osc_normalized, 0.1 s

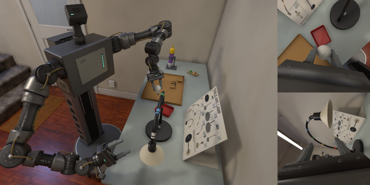R 553 -222 198, 55 76 35, 38 15 -92, 71. L 441 283 190, 33 -7 -94, -60 -79 -16, 43. Base. Camera 858 -532 863, -46 64 -62, 81 59 0

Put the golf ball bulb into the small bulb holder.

[-0.038, 0.048, 0.012, 0.133, 0.142, 0.009, -0.24, 0.035, -0.169, 0.018, 0.006, -0.017, -0.047, 0.23, 0.000, 0.000, 0.000]
